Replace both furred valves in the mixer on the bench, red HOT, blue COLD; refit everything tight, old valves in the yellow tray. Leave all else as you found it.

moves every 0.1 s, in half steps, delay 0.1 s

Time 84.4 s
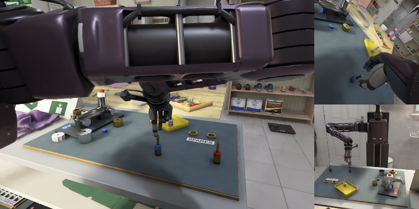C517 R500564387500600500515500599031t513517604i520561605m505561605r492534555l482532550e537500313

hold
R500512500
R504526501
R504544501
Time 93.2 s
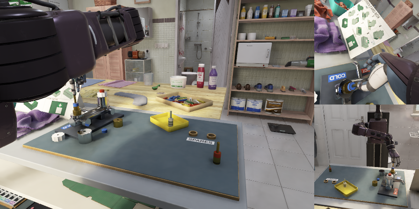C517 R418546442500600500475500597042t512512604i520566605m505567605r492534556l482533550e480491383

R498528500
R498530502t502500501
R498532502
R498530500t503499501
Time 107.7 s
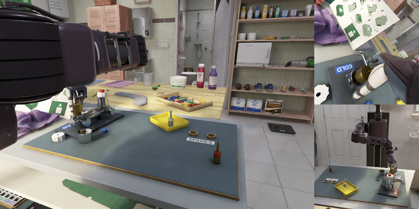C517 R419559436501600500485501599080t512490603i520588605m505589605r491534551l482533547e482506383

R491502516502464500500i500501500
R489504516500476500500r500500502
R490502514500484500500r500500502l500500501
R495500507500492500500
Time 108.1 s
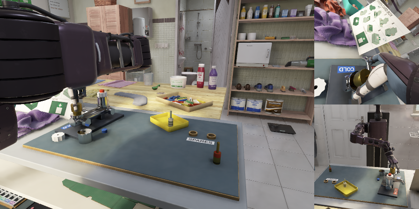C517 R418560439500600500461500592080t512490603i520590604m505590605r492534554l482533549e485507382

hold
Rr500500501
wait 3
R492496510
R485492519
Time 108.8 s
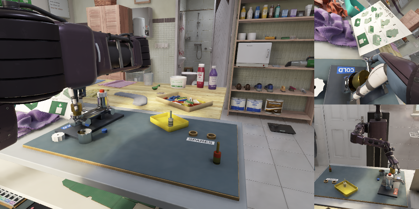C517 R418560439500600500459500591080t512490603i520589604m505590605r492534556l482533550e484507383

R473492517
R465496509e469492508
R459498512t501506502
R463498521t501508503
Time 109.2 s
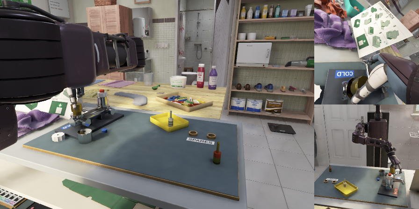C517 R413559442500600500459500591080t513484601i520589604m505590605r492534556l482533550e478506384

R475500531t500508503
R493498536t498508503
R509500537t497507502
R522500532t494507502
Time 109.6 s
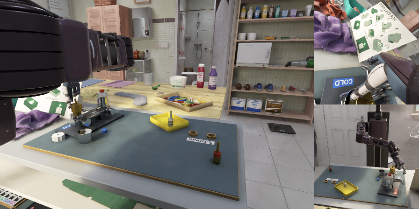C517 R409559448500600500459500591080t518489603i520589604m505590605r492534556l482533550e472507386

R537500522t491505501
R544502508t489501500
R543502492t488496498
R536502477t490490497
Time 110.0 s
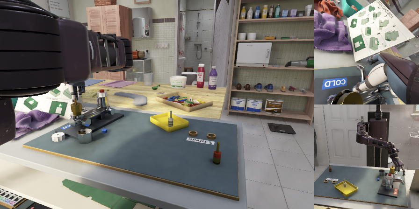C517 R414559452500600500460500591076t516501606i520589604m505590605r492534556l482533550e474507385

R522500463t494486496
R506500458t499486496
R489500461t503488496e517492495
R475500466t507490497
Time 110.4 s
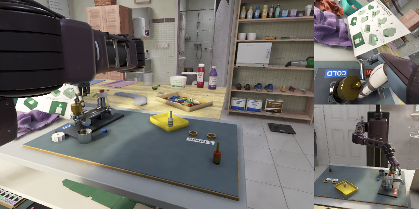C517 R419559446500600500459500591080t503492603i520589604m505590605r492534556l482533550e482507383

R463500476t509493499
R457500488t509497500
R458500504t508501502
R465500519t508505503
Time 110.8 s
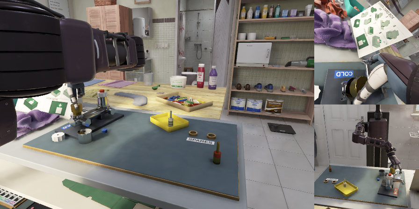C517 R414559442500600500459500591080t508481599i520589604m505590605r492534556l482533550e480506384

R477500531t506508504
R491500536t504509504
R507500535t501510504
R522502530t497510503
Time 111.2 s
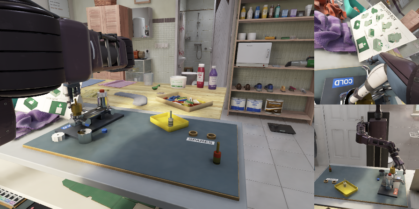C517 R409559448500600500459500591080t520484601i520589604m505590605r492534556l482533550e472507385

R534502520t495509503
R543502510t492505502
R546504493t490500500
R541504478t487493498e547496489
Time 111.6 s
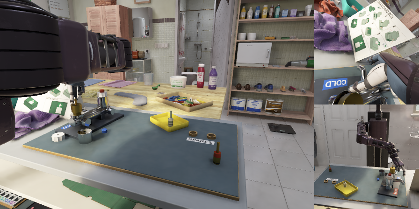C517 R413559451500600500460500592078t526499605i520589604m505590605r492534556l482533550e473508385

R526504465t484487496e546492487
R512502455t484479494
R491502453t493476493
R476498460t501480494
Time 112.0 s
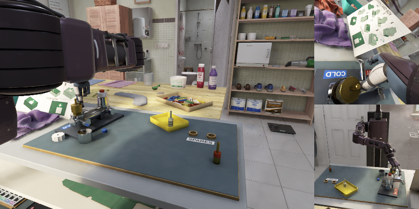C517 R419560446500600500460500591080t502497604i520589604m505590605r492534556l482533550e482507383

R463500475t506486496
R459502489t508493498
R460502505t508497500
R465500519t509500501
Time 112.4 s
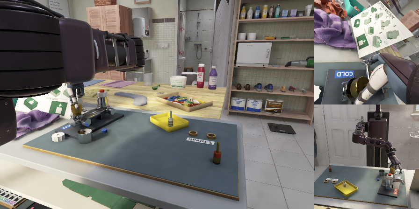C517 R413560442500600500459500591080t506480598i520589604m505590605r492534556l482533550e478507384

R477500529t508505503
R491500536t505507503
R509500535t502510504
R522502532t498512505
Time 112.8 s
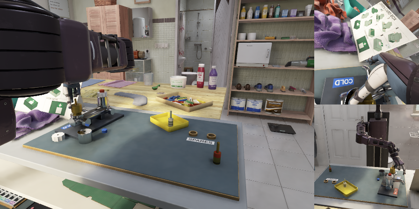C517 R409560447500600500459500591080t517479599i520589604m505590605r492534556l482533550e473508385

R537502522t493512505
R545504512t489510504
R548506497t482510504e541494492
R548508485t481506503
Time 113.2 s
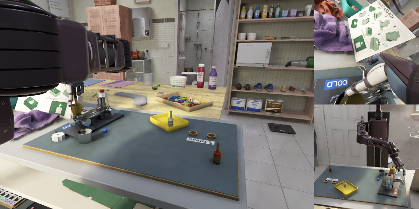C517 R413559451500600499460501592080t534492602i520589604m505590605r492534556l482533550e474507385

R537510471t477498501
R527510458t472486498
R510508443t474475495
R500508433t481465492
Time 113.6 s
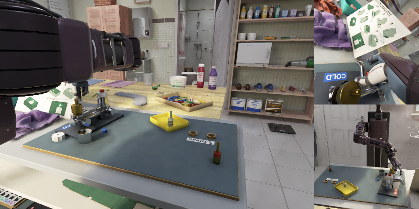C517 R418559448500600500461500592059t509518606i520589604m505590605r492534556l482533550e482506383

R490504447t494467490
R491500475t506482495
Rt513499502
Rt514507505
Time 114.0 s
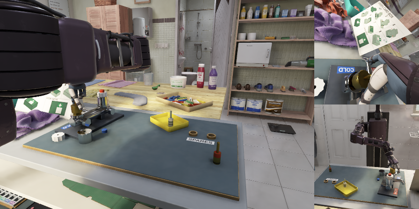C517 R418560439500600500459500591080t500482598i520589604m505590605r492534556l482533550e484507382

hold
Rt504505502
R498498500t502502501
R492498510
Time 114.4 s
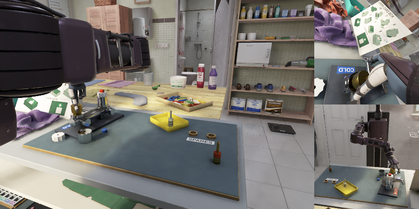C517 R418560439500600500459500591080t512489603i520589604m505590605r492534556l482533550e484507382

R485498517
R474498515
R465498509
R459500512t501506502
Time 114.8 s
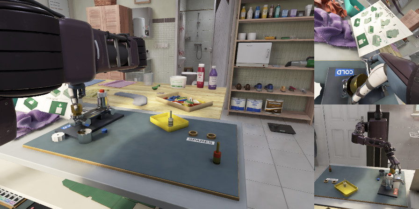C517 R415560442500600500459500591080t512484601i520589604m505590605r492534556l482533550e480507384

R463500521t501508503
R477500531t500509504
R493500536t499509503
R509500537t498508502
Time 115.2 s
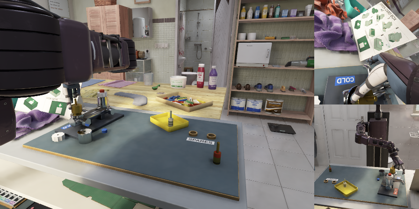C517 R409560446500600500459500591080t516488603i520589604m505590605r492534556l482533550e473508385

R522502532t494507501
R535502522t491504501e514496497
R542502508t489500500
R543500492t489495499
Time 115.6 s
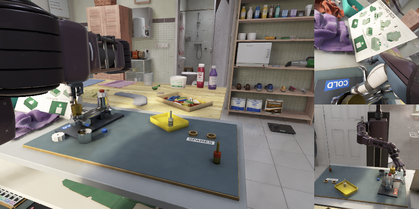C517 R412560451500600500460500591079t519498605i520589604m505590605r492534556l482533550e472508385

R536500477t491490497
R524500465t494485496
R508498458t499485496
R488498459t503487496
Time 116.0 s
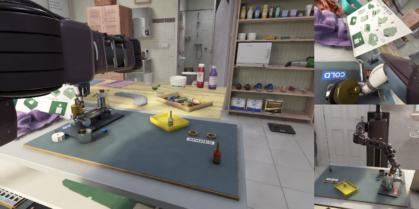C517 R419560448500600500459500591080t505495604i520589604m505590605r492534556l482533550e481507383

R473498464t506490497
R463500478t508494499
R459500489t509497500
R458500506t509501501
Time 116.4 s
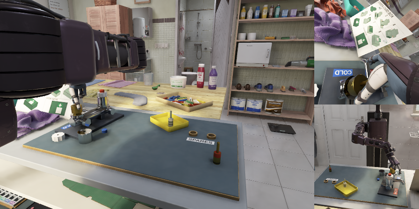C517 R415560442500600500459500591080t507482600i520589604m505590605r492534556l482533550e480507384

R464500515t508504502
R467500510t505507504
R473500495t501507503
R497500476t498505502e512490498
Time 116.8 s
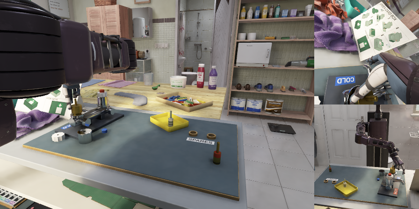C517 R409560444500600500459500591080t516485601i520589604m505590605r492534556l482533550e474508385

R526500465t497502501
R552498472
R559498487
R540498498
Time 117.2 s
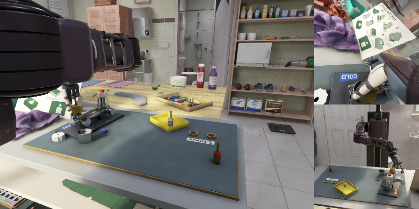C517 R412560439500600500459500591080t513489603i520589604m505590605r492534556l482533550e480507384

hold
hold
R498500498
hold
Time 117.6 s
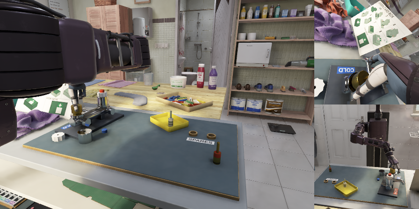C517 R418560439500600500459500591080t513489603i520589604m505590605r492534556l482533550e484507382

hold
hold
R500500498
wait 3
R502500489500484500500t500507501i500495501m500494500
R507502482500468500500t500514501i500488501m500488500
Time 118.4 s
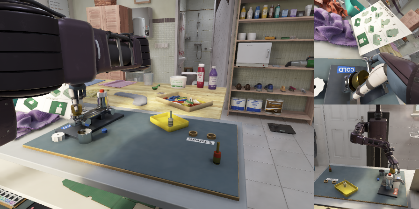C517 R418560439500600500459500591080t513489603i520589604m505589605r492534556l482533550e485507382

R508504478500458500500i500487501m500489500
R507502482500456500500i500489500m500489500
R502502489500446500500t500518501i500486500m500485500
R499500496500440500500t499506498i500496500m500494500
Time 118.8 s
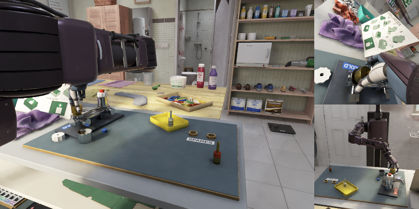C517 R420561436500600500436500577057t513504607i520573606m505575606r492534556l482533550e489508380

R498500498500456502500
R498498498500478502500
hold
Rt500505501i500496500m500495500
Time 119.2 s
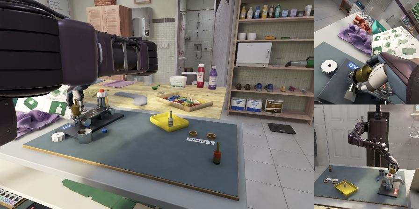C517 R420561436499600500419499558049t512509604i520571606m505571605r492534556l482533550e490509380

hold
Ri500496500m500495500
Rt500504500i500495500m500494500
Rt500504500i500495500m500494500
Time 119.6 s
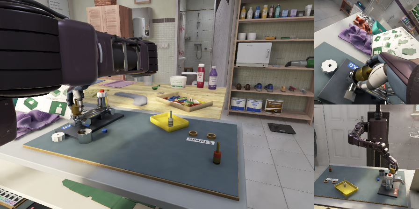C517 R420561436499600500419499558040t512513605i520567606m505566606r492534556l482533550e490510380

Rt500505500i500494500m500500499
Rt500502499i500499499m500498499
Rt501508498i500497499m500495498r500500499l500500499
Rt501511498i500495499m500492499r500500497l501500498
hold
R498498498l501500498
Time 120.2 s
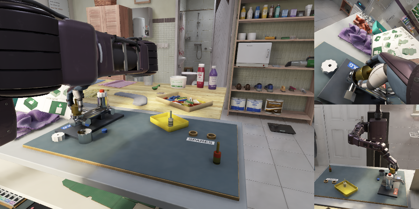C517 R420561436499600500419500558035t513516604i520563605m506564605r492534554l482533549e490510380

Ri499495499r500500498l501500498
Rr500500498
Rr500500498l500500498
hold
Rr500500498l500500498
R500500498500520498500t500508499i500496500m500495499r500500498
R500500498500554498500t500507499i500497500r500501498l500501499
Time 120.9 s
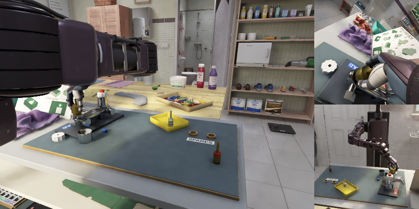C517 R419561436499600500419500559035t513516605i520563605m506564606r492533550l482533545e489509380

R500500498500584498500t500505499i499498500m500496499
R500500498500602500500r500502500l500501500
R500500498500612500500
R498500498500618500500t501505500e435492522
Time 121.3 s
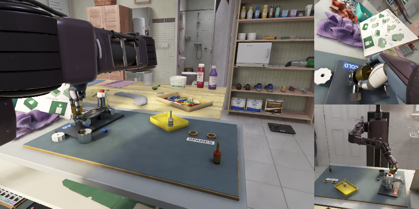C517 R419561436500600499453501588036t512516604i520564605m506565606r492535549l482534544e488507381

R498500498500618498500l500500501e415460526
R500500498502618498500
R499500496500618498500
R501500496500618498500t500504499r500499501e356406503
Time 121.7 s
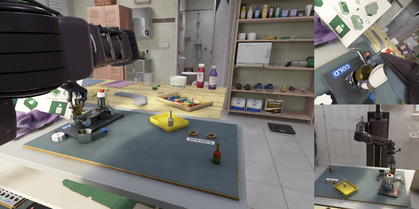C517 R419561436500600500527501596036t513516605i520564605m506564606r492535549l482534545e474502385

R502498498500608498500t500503499i500498499m499497499r500500501e350414492
R500496498502570498500t499501500i500499500m500499500r500501500
R499496496500530500500t499499500i500501500m500502500r500501499
Rt500497500i500503500m500503500r500500499
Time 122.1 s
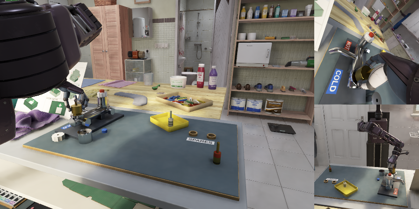C517 R419561436500600500581500559037t513515605i520564605m506565606r492535550l482534545e450489385

R502498498500492500500t500494500i500505500m500505500r500499500
R500498498500454500500t500493500i500507500m500505500r500498502l500500501e552502504
R498500498500414500500i500504500r500499504e599514506
R500500498500388502500t500498500l500500501e631536504
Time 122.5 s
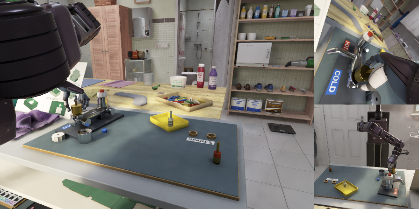C517 R419561436501600500577500564047t513510605i520570605m506570606r492535550l482534545e452488385

R502498500500384502500r500500504l500500501e627534494
R500498500500382502500r500500502l500500501
R498498498500382500500r500500502l500500501
R497500496500384500500l501499503e574498480
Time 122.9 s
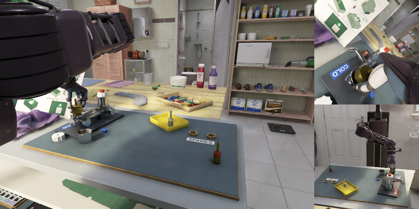C517 R420561436500600499504501600051t513508605i520571605m506571606r492534554l482534547e478494384

R499500496500388500500
R500500498500400502500
R498498502500412502500l500500501
R496496503500424502500
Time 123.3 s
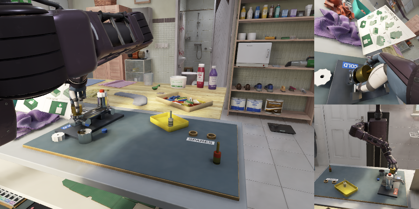C517 R420561435501600499444501583051t513508605i520571605m506571606r492534555l482533550e485494382

R496498501500450502500
hold
hold
hold
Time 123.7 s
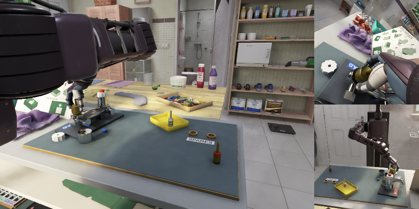C517 R420561436500600500419500558051t513508605i520571605m506571606r492534555l482533550e488499381

Rt500504500i500495500m499495500
R498502498
Rt500504500i500495500m500495500
Rt499504500i500495500m500494500
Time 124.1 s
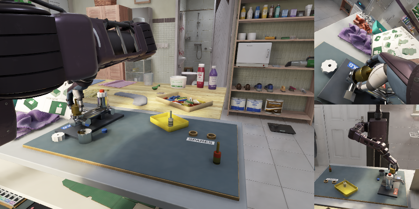C517 R420561436500600500419500559043t513511605i520566605m505566606r492534555l482533550e487499381

Rt499504500i500495500m500494500
R500498498500504500500t500504500i500495500m500499500
R500498498500526500500t500501500i499500500
R500500498502550498500t501514498i499494499m500492498r500500499l500500499e488462502
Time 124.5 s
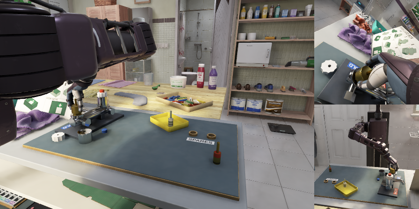C517 R419561436500600499422500563038t512514605i520564606m505565606r492534555l482533550e487498381

R500500498502566498500t502525493i498487497m500485495r500500497l500500498
R500498498500570500500t503526492i498485496m499484494l501500498
R500498498500572502500t503527491i498484496m499484494l501500498
R500498498500568500500t504530490i498482496m499482494r499500498l501500498
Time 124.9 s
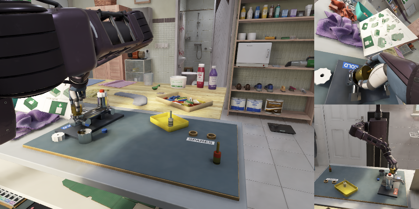C517 R419561436500600500456500590034t512517604i520563605m505563605r492534553l483533548e484493382

R500498498502546500500t504533487i498480495m500481493r499500498l500500498
Rr500500498l500500498
R500498498t504534486r500500498l500500498
Rm500481493r500500498
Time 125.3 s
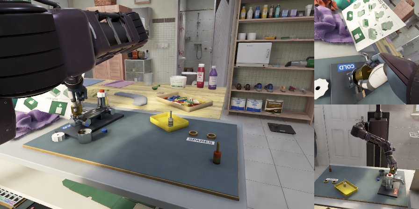C517 R420561436500600500475500597033t512517604i520563605m505563605r492534550l482533545e482494383

hold
R500498498500514500500r500501498l500501499
R498498498500538500500e473496507
R498498498500560500500
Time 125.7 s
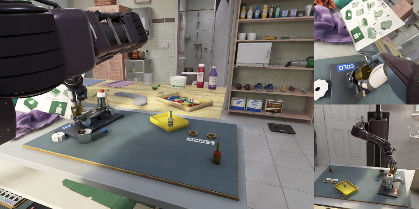C517 R420561436500600500485500599033t513517604i521563605m506563605r492535548l482534544e480494383

R498498498500570500500
R498498498500570500500r500501499l500501499
R500498498500570500500e457534510
R499498496500556500500
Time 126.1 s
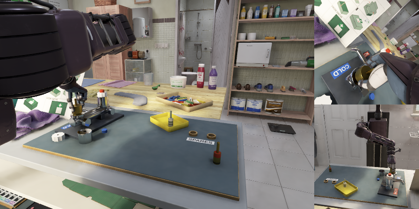C517 R419561436500600500530500595033t512517604i520563605m506563605r492536547l482535543e471496385

R499498496500532500500
hold
hold
hold
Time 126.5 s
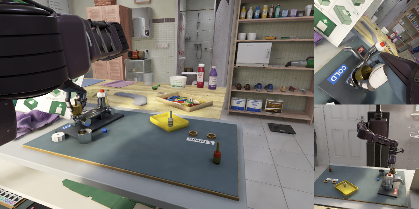C517 R419561436500600500544500590033t512517604i521563605m506563605r492536547l482535543e469499386

R499498496500518498500e474476501
R500498498500538498500e447462502
R500498498500552500500e429450499
R500496498500554500500e430458495
